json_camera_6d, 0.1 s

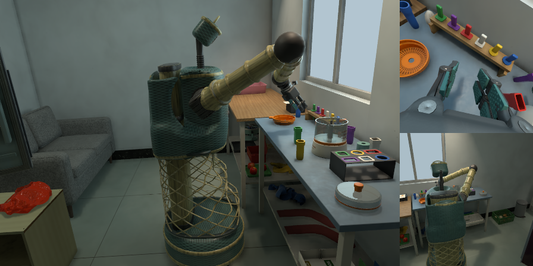R 592 -158 1618, 64 65 42, 33 26 -91, 44. Base. Camera 547, -6 -95 -31
{"arm": {"position": [0.592, -0.158, 1.618], "rotation": [0.694, -0.718, 0.052, 0.334, 0.257, -0.907], "gripper": 0.044}, "base": [0.000, 0.000, 0.000]}

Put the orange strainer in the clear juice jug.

{"arm": {"position": [0.592, -0.165, 1.674], "rotation": [0.653, -0.747, 0.122, 0.438, 0.242, -0.866], "gripper": 0.044}, "base": [0.000, 0.000, 0.000]}
